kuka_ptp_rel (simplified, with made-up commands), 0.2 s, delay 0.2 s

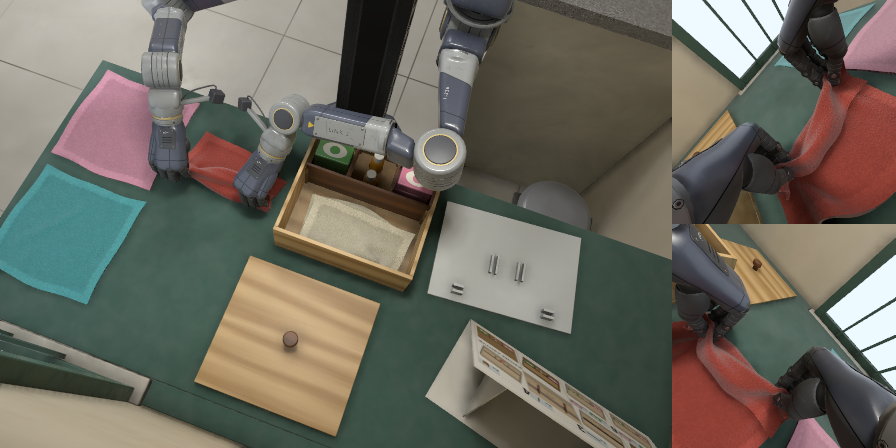R joints 72 56 -75 109 56 -76 6, 480 -269 55, 0 0 -100, 95 32 0, 0, tips 15 37 125, 21 52 126, 2 48 126, -13 47 122, -28 49 109. L joints 1 84 -99 89 47 -70 78, 462 -118 27, 0 0 -100, -93 36 1, 0, tips 15 -39 125, 23 -53 126, 1 -51 126, -13 -47 121, -28 -49 109. Torso joints 500. Base. Camera 891 154 1130, -36 -6 -93, -33 94 7

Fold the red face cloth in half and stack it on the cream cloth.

R: PTP_REL {A1 -1.45, A2 -0.63, A3 -0.33, A4 -2.66, A5 -0.90, A6 1.72, A7 -0.86}
L: PTP_REL {A1 0.19, A2 -0.20, A3 -0.06, A4 -0.44, A5 -0.06, A6 0.44, A7 -0.43}
